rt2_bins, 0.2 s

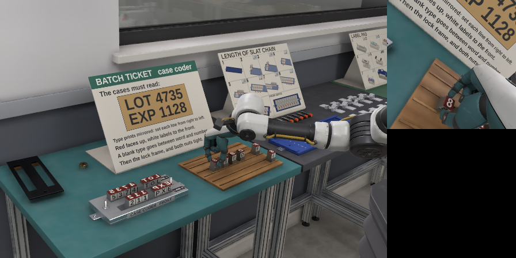R 446 -563 41, 0 0 -100, 74 -68 0, 14, tips 15 27 124, 15 67 125, 7 43 74, -10 40 66, -21 39 59. Base. Camera 427 636 637, 7 -92 -38, -99 -9 5

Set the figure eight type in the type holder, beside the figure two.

0 128 128 128 128 128 128 223 128 130 128 128 126 128 128 128 128 128 128 128 128 128 128 128 128 128
